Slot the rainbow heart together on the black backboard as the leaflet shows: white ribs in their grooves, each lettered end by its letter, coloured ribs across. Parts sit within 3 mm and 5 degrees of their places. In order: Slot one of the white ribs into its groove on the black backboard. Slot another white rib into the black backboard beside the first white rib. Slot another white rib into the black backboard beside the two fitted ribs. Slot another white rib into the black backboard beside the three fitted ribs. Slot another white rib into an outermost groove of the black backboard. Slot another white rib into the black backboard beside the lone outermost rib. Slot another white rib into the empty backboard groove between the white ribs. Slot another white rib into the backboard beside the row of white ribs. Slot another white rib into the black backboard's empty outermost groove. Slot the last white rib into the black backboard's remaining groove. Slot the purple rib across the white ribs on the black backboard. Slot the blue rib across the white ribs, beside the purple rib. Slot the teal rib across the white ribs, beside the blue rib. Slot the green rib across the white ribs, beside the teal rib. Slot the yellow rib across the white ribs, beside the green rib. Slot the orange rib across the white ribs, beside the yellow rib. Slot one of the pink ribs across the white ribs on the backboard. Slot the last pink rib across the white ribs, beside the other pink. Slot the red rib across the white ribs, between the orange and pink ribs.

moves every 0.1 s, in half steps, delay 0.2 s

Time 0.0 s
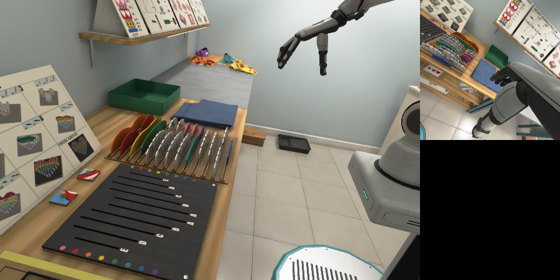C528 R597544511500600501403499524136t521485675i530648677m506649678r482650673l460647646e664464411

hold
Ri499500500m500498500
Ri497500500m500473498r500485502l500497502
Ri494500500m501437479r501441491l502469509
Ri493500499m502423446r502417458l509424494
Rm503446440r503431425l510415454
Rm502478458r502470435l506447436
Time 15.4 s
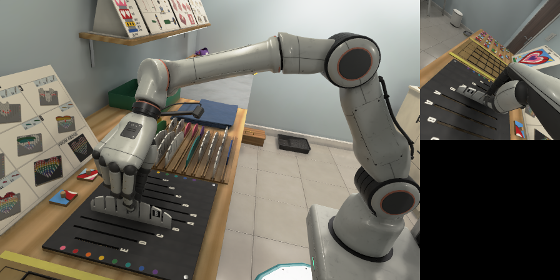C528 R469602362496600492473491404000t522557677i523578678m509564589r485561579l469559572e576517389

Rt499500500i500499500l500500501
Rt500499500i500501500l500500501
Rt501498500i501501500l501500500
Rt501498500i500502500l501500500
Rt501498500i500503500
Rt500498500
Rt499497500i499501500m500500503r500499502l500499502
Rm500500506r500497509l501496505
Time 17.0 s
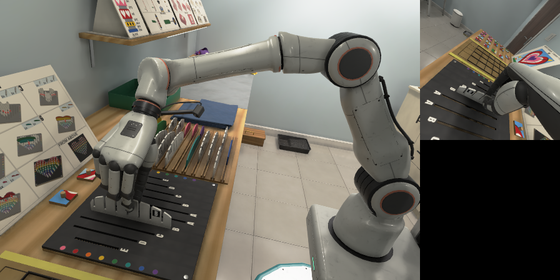C528 R469601362496600492473491404000t521551677i523581678m509563602r486558590l469555583e576517389

Rr500499502
hold
hold
hold
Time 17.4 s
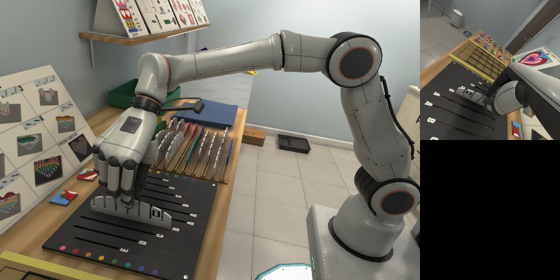C528 R469599362496600492473491404000t521551677i523581678m509562605r486558593l470555584e576517389

R503474500500502500500
R502450506500506500500
R502444526501518502500
R503460546500528500500
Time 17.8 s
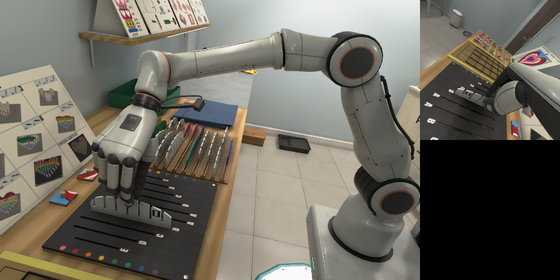C528 R469598362496600492472491404000t521551677i523581678m509562605r486557593l470555584e577517389

R502474559500534500500
R500484566500534500500
R501490567502534499500
R501494567503534500500
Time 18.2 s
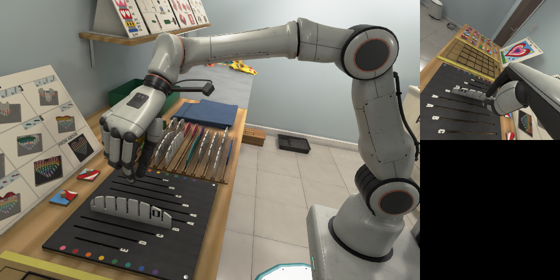C528 R469588373494600493452491413000t521551677i523581678m509562605r486557593l470555584e584512391

R501496567503534500500
R501496567503534500500
R501498567502534499500
R501498567503534500500
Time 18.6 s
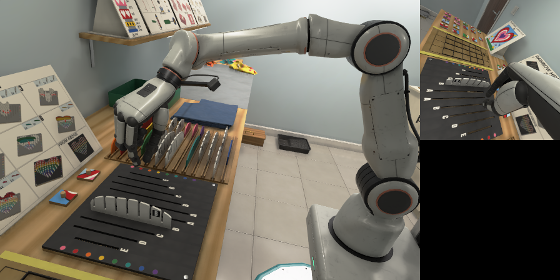C528 R469587388494600495431492428000t521551677i523581678m509562605r486557593l470555584e590510392

R501498567503534500500
R500498566503534500500
R500498566503534500500
R501498567502536499500
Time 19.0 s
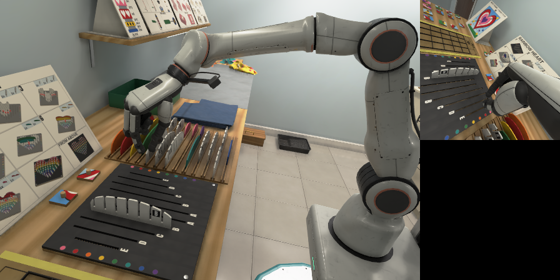C528 R468587402494600497414493449000t521551677i523581678m509562605r486557593l470555584e594508394

R501498567502534499500
R501498567503534500500
R501500567503534500500
R501500567503534500500
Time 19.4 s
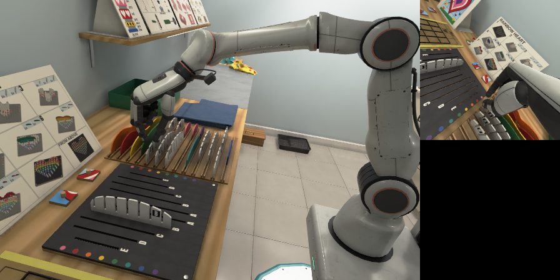C528 R468587417494600498404494473000t521551677i523581678m509562605r486557593l470555584e596507395

R500502566504534499500
R500504566503534498500
R500508566502534499500
R500514563503534500500
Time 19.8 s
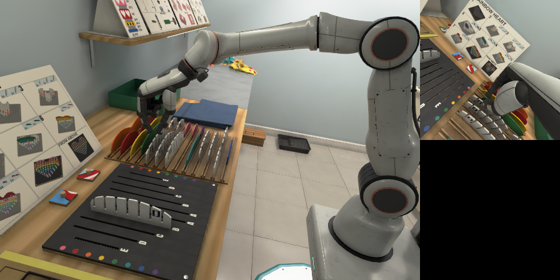C528 R468588430495600500400495496000t521551677i523581678m509562605r486557593l470555584e597507396

R500522546503530500500
R500526530503524500500
R501516514
hold
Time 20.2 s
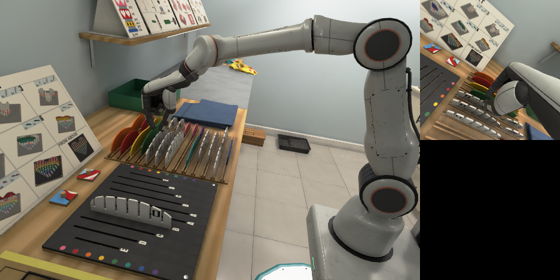C528 R467591443495600500402495521000t521551677i523581678m509562605r486557593l470555584e595508398

hold
R502500499502500499500
hold
hold
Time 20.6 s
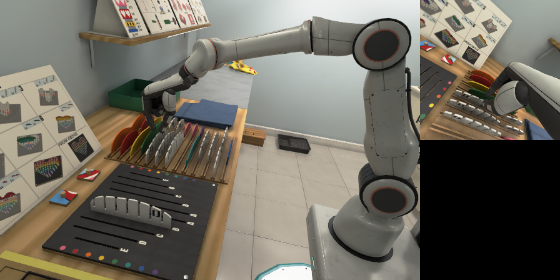C528 R467594445495600501403495526000t521551677i523581678m509562605r486557593l470555584e595508398

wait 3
R502500499
hold
R502498499
hold
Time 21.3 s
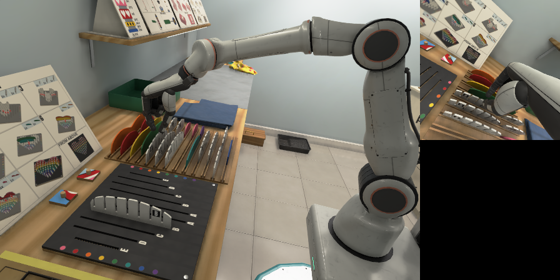C528 R467594445496600502403495526000t521551677i523581678m509562605r486557593l470555584e595508398

hold
R502502499
R503508498500502503500
R503514498
R502516499500500500500
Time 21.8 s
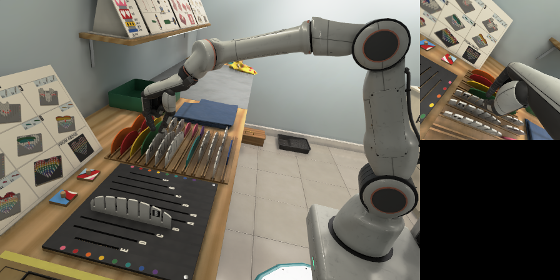C528 R467594445495600502404495526000t521551677i523581678m509562605r486557593l470555584e595508398

R500516500
R502516499
R502512499
R498510501
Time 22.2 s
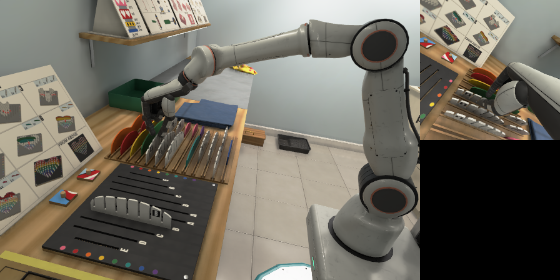C528 R467598445495600501404495526000t521551677i523581678m509562605r486557593l470555584e594509398

R496508501499500496500
R497508500498500491500t500504500i500497500
R500504500t500506500i501495500
R501502502t500506500i501494500
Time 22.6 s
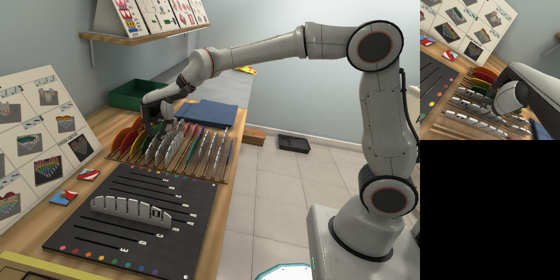C528 R466601445498600501404498526000t521551677i523581678m509562605r486557593l470555584e592510399

Rt500502499i500497499
Rt500506497i500493497m500500499r500500499l500500499
Rt501512495i502489495m500499495r500500496l501500496
Rt501516495i502486495
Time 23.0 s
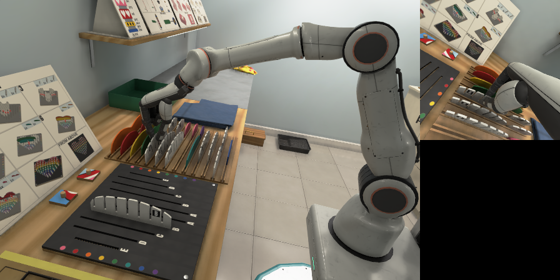C528 R466602445499600501403499526000t521555677i523577679m509562605r486557593l470555584e591510400

Rm500500495r500500496l501501496
Rt501514495m500500495r500500496l501501496
Rr500501496
Rm500500496r500501496l501501497
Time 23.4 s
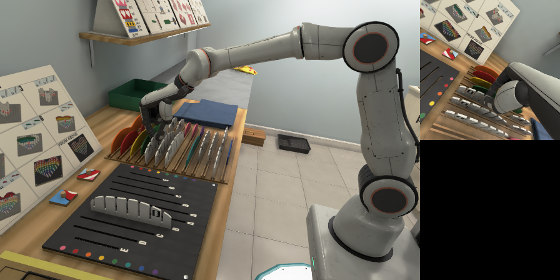C528 R466602445499600501403499526000t521557676i523577678m509561599r486557588l470556580e591510400

R502492499m500500496r500501496l500501497
R502470499
R502442499m500500496r500501497l500501497
R501418502
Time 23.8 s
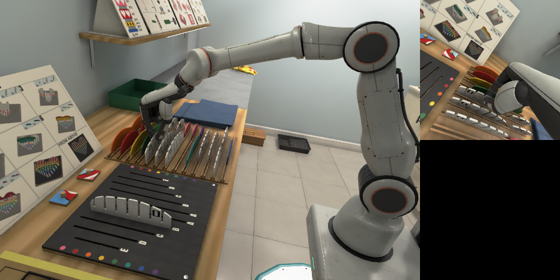C528 R466601445499600501403499526000t521557676i523577678m509561594r486558583l470558575e591510400

R503412498500496500500m500501497r499502498l500501498
R505426481500482500500
R508448461500470500500t502514496m500502498r499502498l500501499
R509470445498466501500
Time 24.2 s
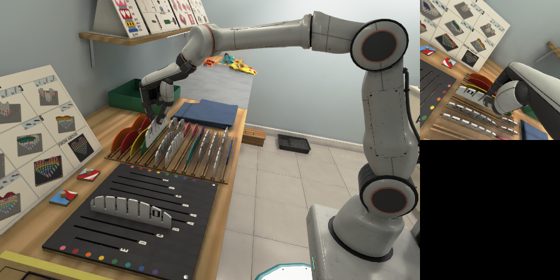C528 R467584444499600501403498523000t521557676i523576678m509562590r486559581l469559573e594509398

R509482440498464501500
R511488436498464501500
R513492435497464502500
R513496435497464502500
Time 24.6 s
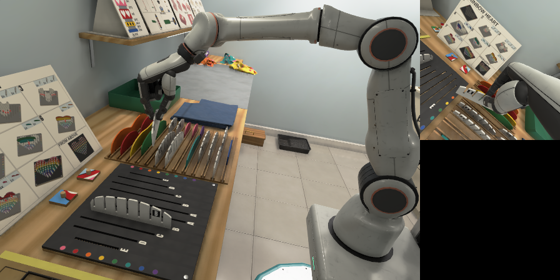C528 R468578434498600501400498501000t521557676i523577678m509564589r485560579l469560572e597507396

R511498436497464502500
R512500433496464501500
R513500435496464501500
R513500435496464501500
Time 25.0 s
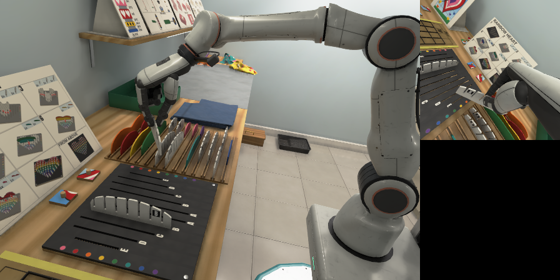C528 R470577418495600500404496471000t521557676i523577678m509564589r485560579l469560572e599506394

R511500436496464501500
R511500436496464501500
R511500436498464501500
R510500434497464500500
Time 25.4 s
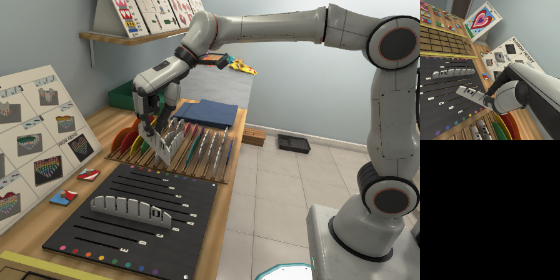C528 R472577406495600498414495449000t521557676i523577678m509564589r485560579l469560572e598506393

R511500436496464501500
R511502436496464501500
R511502436496464501500
R511504436496464498500
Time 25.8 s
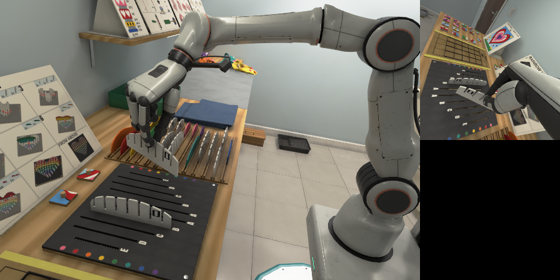C528 R474577390494600496434493425000t521557676i523577678m509564589r485560579l469560572e595507392

R512508437496464498500
R511514439496464501500
R509524443496466501500
R508540458497472500500
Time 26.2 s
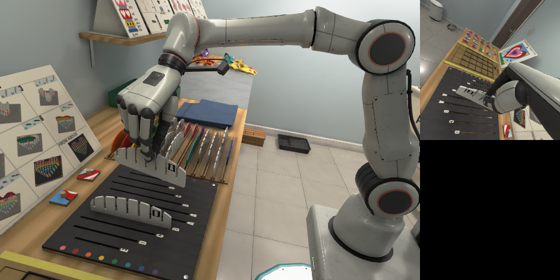C528 R477578376495600493456492410000t521557676i523577678m509564589r485560579l469560572e591509391

R506558478497482500500
R504560492496490498500
R503548498
R503524500
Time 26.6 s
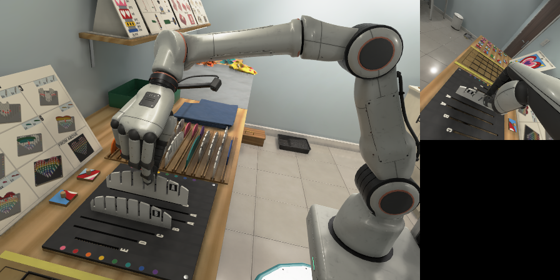C528 R478589368496600491474491404000t521557676i523577678m509564589r485560579l469560572e585512390

R504506502
hold
hold
hold
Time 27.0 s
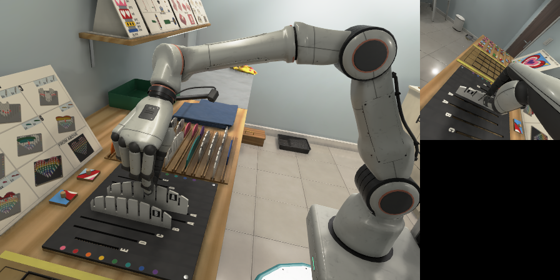C528 R478593367497599490474490404000t521557676i523577678m509564589r485560579l469560572e583513391

hold
R501498502
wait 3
R501508502
R501516502500502500500
R502522503500502497500
R502520503
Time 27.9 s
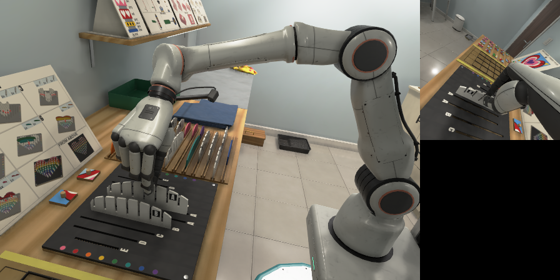C528 R478594368497599490474490404000t521557676i523577678m509564589r485560579l469560572e583513391

R501518502
R501514502
R498508501
R496502501
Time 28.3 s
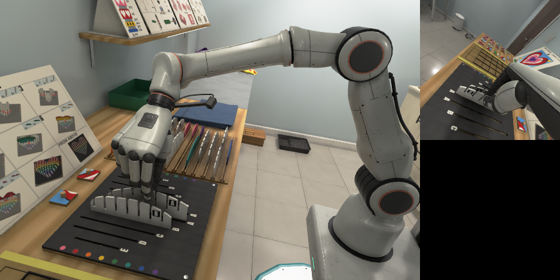C528 R478599368498600491473491404000t521557676i523577678m509564589r485560579l469560572e581514391

R500500500
R504502502500500503500
R506504501
R506504501501500504500
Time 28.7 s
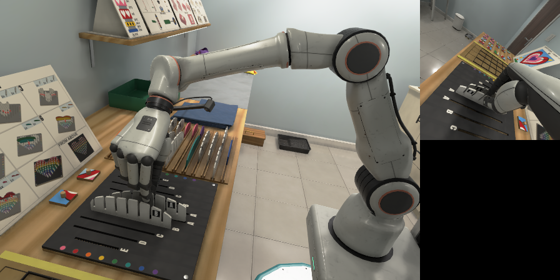C528 R477600368498600491473491404000t522557676i523577678m509564589r485560579l469560572e580514391

hold
R503500500
hold
hold
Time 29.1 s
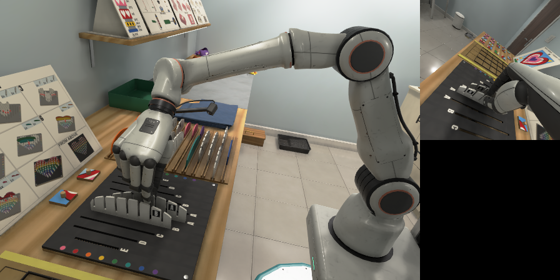C528 R477602368496600491474490404000t522557676i523577678m509564589r485560579l469560572e582513391

R503498500t501507498i501493498
Rt500501500i500499500
Rt500499500i500501500
Rt500499500i500501500
Rt500498500i500502500
Rt500497500i499503500
Ri499503499
R501496502m500500503r500499502l500499502
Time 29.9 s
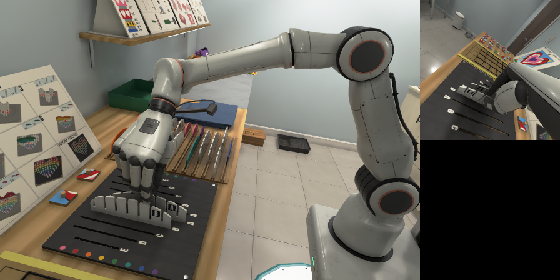C528 R477602368496600491474490404000t521555677i523579679m509564589r485560579l469560572e582513391

Ri500501500m500498507r500499505l501498505
Rt500499500m500496508r500499505l502496506
R503498500m499500507r501498509l501498507
Rm499501506
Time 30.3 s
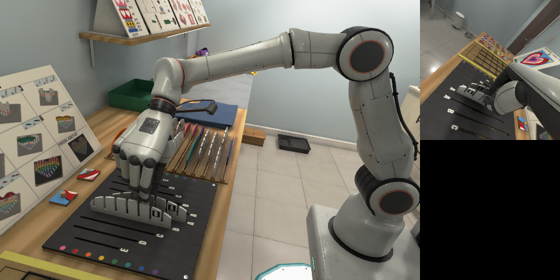C528 R477601368496600491474490404000t521552677i523581678m509563592r486559582l469558574e582513391

R503496500m500501505r500501505l500500504
R503492500m500500503r499500503
R501488502m500500503r499500503l500500503
R501486502m500500503r500499502l501500502
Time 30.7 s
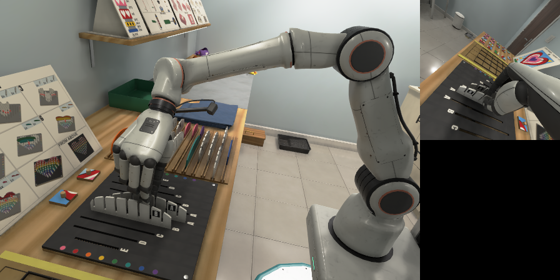C528 R477601368496600491474490404000t521551677i523581678m509562602r486558591l469556582e582513391

R503488500
R503492500
hold
hold
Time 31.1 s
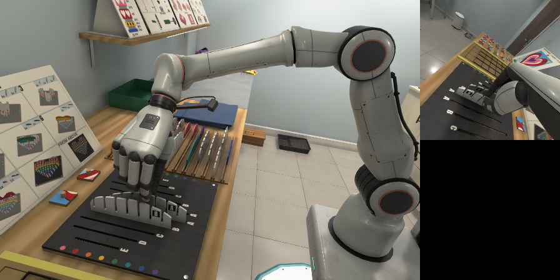C528 R477599368496600491473490404000t521551677i523581678m509562605r486557593l470556584e582513391

hold
R501474502500504500500
R502452506500508500500
R503450523500518500500
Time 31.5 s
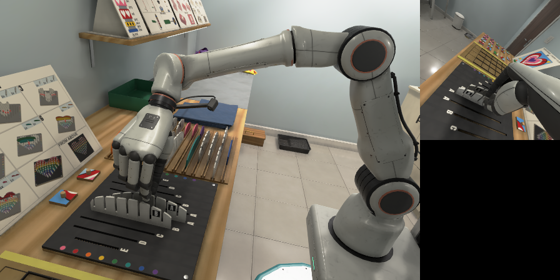C528 R477599368496600491473490404000t521551677i523581678m509562605r486557594l470556584e582513391

R500464543500528500500
R500476556500534500500
R502484559502534499500
R501490560503534500500
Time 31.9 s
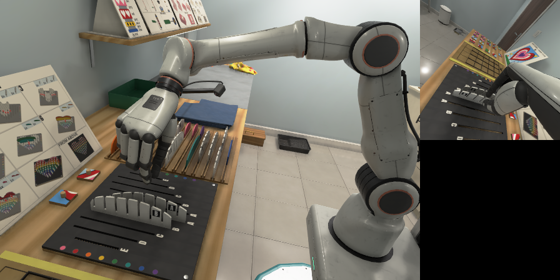C528 R477589374495600492458490410000t521551677i523581678m509562605r486557594l470556584e588510391

R501492560503534500500
R501494560503534500500
R501496560503534500500
R501498560503534500500
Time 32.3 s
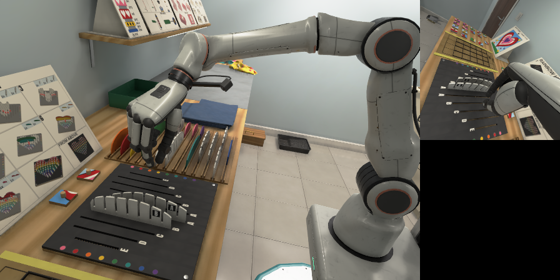C528 R477587388494600494435491424000t521551677i523581678m509562605r486557594l470556584e595508392

R501498560503534500500
R501500560503534500500
R499498561503534500500
R501498560502534499500
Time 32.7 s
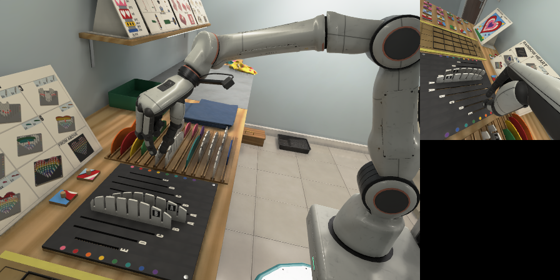C528 R476587401493600496418492444000t521551677i523581678m509562605r486557594l470556584e599506393

R501498560503534500500
R499498561503534500500
R501498560503532500500
R501500560503534500500
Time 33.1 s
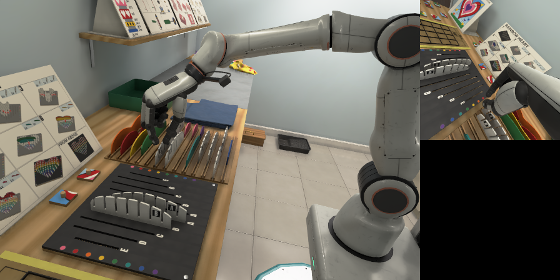C528 R476587415493600497406493467000t521551677i523581678m509562605r486557594l470556584e602505393

R499502561502534499500
R498504560503534498500
R498506560503534498500
R501510557503534500500
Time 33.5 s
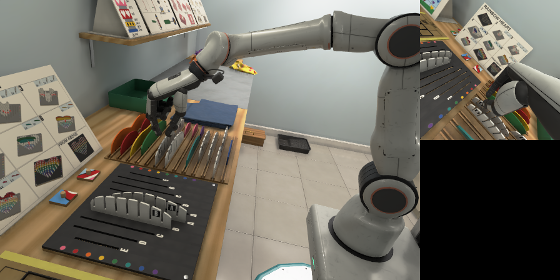C528 R476587427493600498401493489000t521551677i523581678m509562605r486557594l470556584e603505394

R500514556503534500500
R500520543503530500500
R501524527503522500500
R503518513504512499500
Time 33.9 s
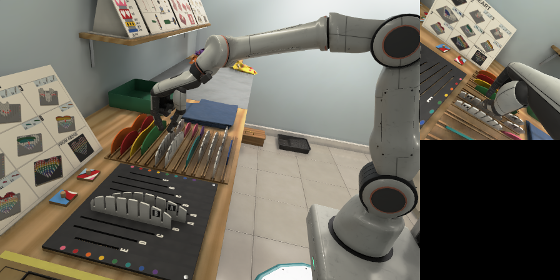C528 R475590440494600500401494515000t521551677i523581678m509562605r486557594l470556584e602505395

hold
hold
R502498499500500500500
hold
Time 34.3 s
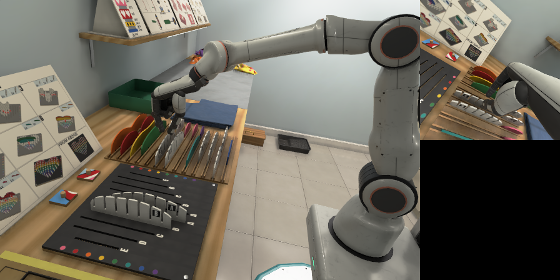C528 R475594444495600501404494526000t521551677i523581678m509562605r486557594l470556584e601506395

hold
R502506499
R502512499
R502516499
R503516500500500497500
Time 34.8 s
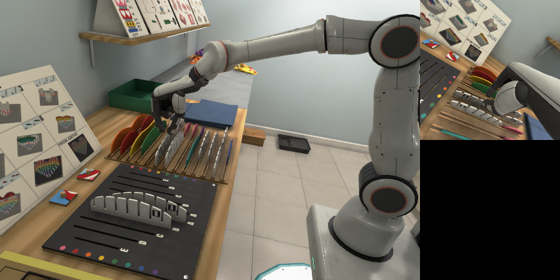C528 R475594444495600501404494526000t521551677i523581678m509562605r486557594l470556584e601506395

R500518500
R498518501499500496500
R498518501499500496500
R497516500499500496500t500504500i500498500
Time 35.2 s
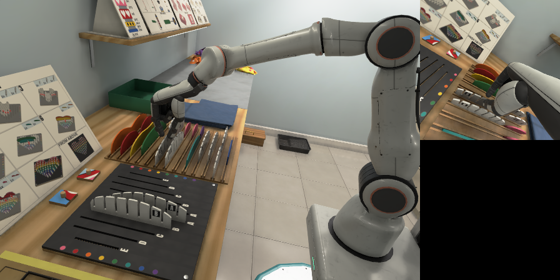C528 R475598444496600501403496526000t521551677i523581678m509562605r486557594l470556584e600506396

R499510498t500506500i500495500
Rt500506500
R503500500t500505500i500495500
Rt501504499i501496499
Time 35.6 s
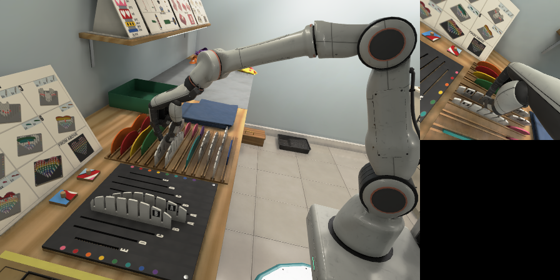C528 R474602444499600501403499526000t521554677i523579678m509562605r486557594l470556584e597507397

Rt501509496i502491496m500500497r500500497l500500498
Rt502514494i503485494m500499495r500500496l501500496
Rt501515494r500500496
Rt501514495m500500495r500500496l501501496
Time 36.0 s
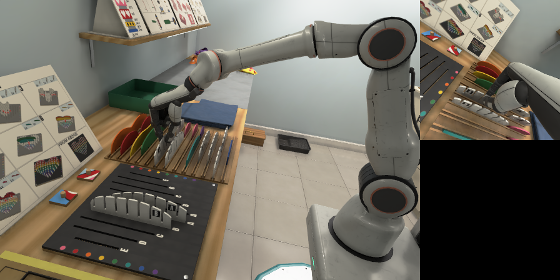C528 R474602444499600501403499526000t521556677i523578679m509562605r486557593l470556584e597507397

Rm500500496r500500496l501501497
Rm500500496r500501496l500501497
Rm500500496r500501496l500501497
hold
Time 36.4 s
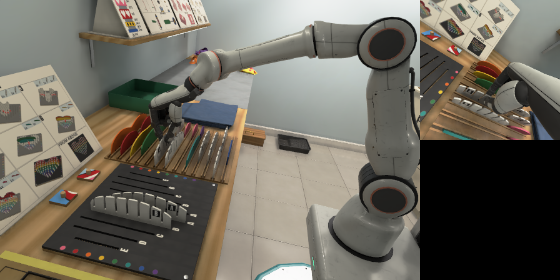C528 R474602444499600501403499526000t522557676i524577678m509562598r486557587l470557578e597507397

Rm500500496r499501496l500501497
R503496498m500500496r499501496l500501497
hold
Rm500502498r500502498l500501498
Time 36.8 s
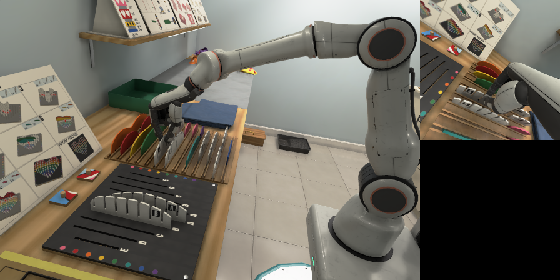C528 R474602444499600501403499526000t522557676i524577678m509562593r486558583l470558575e597507397

hold
hold
R501470502
R501438502
R503416500
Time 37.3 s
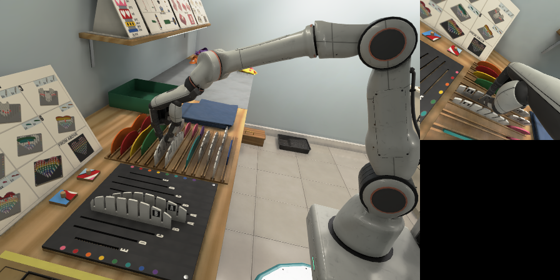C528 R474602444499600501403499526000t522557676i524577678m509564590r486560580l469560572e597507397

R502412496500498500500
R502428483500484500500
R503450468500470500500
R504468456498464501500
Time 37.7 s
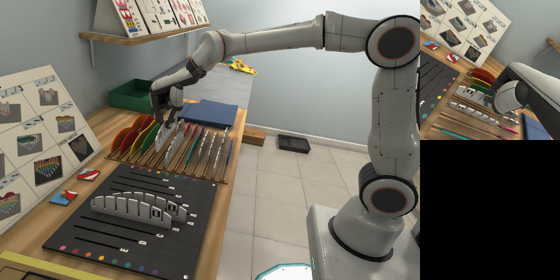C528 R474586443499600501403498525000t521557676i524577678m509564590r486560580l469560572e600506396

R505478448498464501500
R506488442498464501500
R506492440497464502500
R508496441497464502500
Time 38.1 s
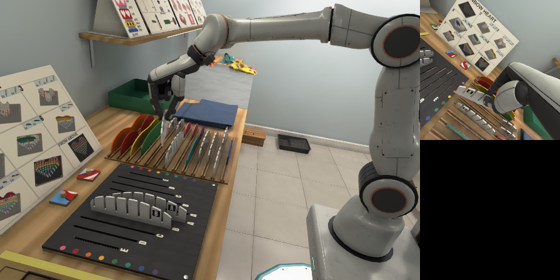C528 R475579436498600502400498505000t521557676i524577678m509564590r486560580l469560572e602505395

R506496440497462502500
R505498441496464501500
R506500442496464501500
R506500442496464501500
